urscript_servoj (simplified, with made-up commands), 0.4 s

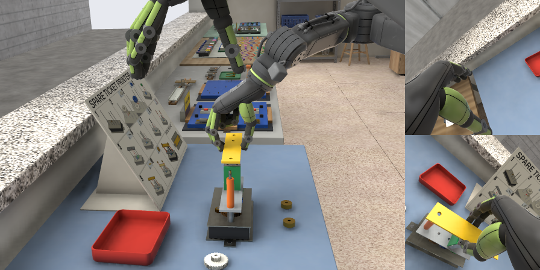R joints 109 65 -108 116 64 -65 62, 498 -280 178, 0 0 -100, 100 -5 0, 31, tips 15 23 124, 24 69 125, 6 69 125, -10 40 61, -21 40 55. L joints 112 21 -74 80 -106 98 -124, 551 66 410, 0 0 -100, -100 0 0, 96, tips 15 12 123, 21 -106 124, 4 -106 125, -13 -107 122, -28 -104 102. Torso joints 416. Base. Camera 503 619 513, 6 -94 -33, -100 -5 -3
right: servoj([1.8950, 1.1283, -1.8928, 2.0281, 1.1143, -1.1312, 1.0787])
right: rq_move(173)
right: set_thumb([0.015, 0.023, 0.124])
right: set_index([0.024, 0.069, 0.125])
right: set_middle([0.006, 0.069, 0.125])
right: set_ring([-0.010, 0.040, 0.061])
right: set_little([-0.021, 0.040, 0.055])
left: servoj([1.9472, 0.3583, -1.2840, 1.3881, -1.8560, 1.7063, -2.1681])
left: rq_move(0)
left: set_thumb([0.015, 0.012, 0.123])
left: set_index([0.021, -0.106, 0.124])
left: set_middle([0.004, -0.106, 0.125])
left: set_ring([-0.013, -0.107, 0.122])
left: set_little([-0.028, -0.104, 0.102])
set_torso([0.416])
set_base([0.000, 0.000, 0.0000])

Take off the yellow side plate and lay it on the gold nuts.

right: servoj([1.8327, 1.3027, -1.9123, 2.2677, 0.9648, -1.1464, 1.1725])
right: rq_move(212)
right: set_thumb([0.017, 0.039, 0.120])
right: set_index([0.023, 0.060, 0.123])
right: set_middle([0.006, 0.061, 0.122])
right: set_ring([-0.010, 0.041, 0.057])
right: set_little([-0.021, 0.041, 0.052])
set_base([0.000, 0.000, -0.0003])
